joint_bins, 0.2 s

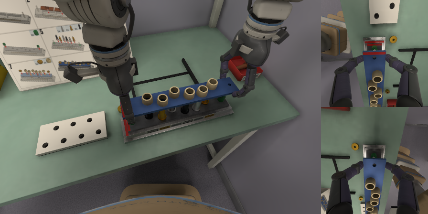R joints 132 20 -116 102 -71 33 -27, 393 -191 973, 0 0 -100, -96 -28 0, 48, tips 0 -33 146, 0 32 147. L joints 136 5 -108 111 -61 35 35, 315 79 973, 0 0 -100, 96 29 0, 48, tips 0 33 146, 0 -32 146. Torso joints 423. Base. Head 0 55. Camera 101 -1 1280, 57 0 -82, 0 -100 0

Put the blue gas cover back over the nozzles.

127 128 128 129 129 127 129 67 128 127 129 128 129 128 127 128 128 129 128 126 129 67 128 128 128 128 128 128 128 128 128 128 128 128
